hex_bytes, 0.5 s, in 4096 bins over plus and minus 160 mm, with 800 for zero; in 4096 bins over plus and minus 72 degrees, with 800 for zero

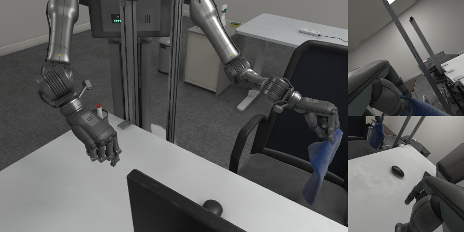R -175 579 618, 1 100 -1, 89 -2 -46, 31, tips 18 22 148, 17 90 149, 8 52 88, -12 48 79, -25 46 71. L 556 580 754, 48 81 -35, -75 58 32, 0, tips 7 -43 147, 22 -58 149, 8 -53 75, -12 -51 67, -26 -49 60. Camera 1482, 3 56 82, 100 -5 0

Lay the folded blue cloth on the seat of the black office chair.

8027FC7FE800800800BA28008008008008008008008008008008008008008008007F872DC1B800800800FFF800800800800800800800800800800800800800800800
